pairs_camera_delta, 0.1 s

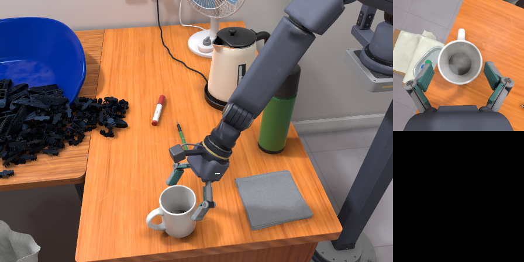R -31 153 777, -49 81 33, -53 -58 62, 96. Camera 727, 0 -73 -68

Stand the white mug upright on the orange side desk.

position x=-7 y=+16 z=+9 rotation rx=+0.0 ry=-0.2 rz=-0.1
